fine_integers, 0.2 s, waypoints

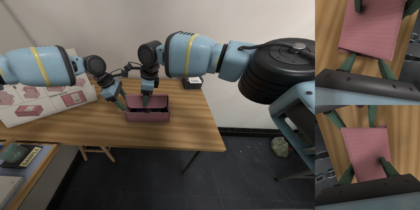R 595 51 123, 5 18 -98, 100 -1 5, 73. L 593 159 87, 0 -35 -94, -100 0 0, 65. Base. Head -1 46. Camera 215 -1 458, 70 -1 -71, -1 -100 0
59472,5127,12266,-21539,-21491,-2527,7268,59324,15866,8744,20238,-20249,3670,6529,0,0,0,-119,7987

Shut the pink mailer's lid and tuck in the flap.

58771,5146,10758,-21873,-22003,-3429,7181,59333,15979,7685,20298,-20327,3526,6581,-8,4,1,-134,7983
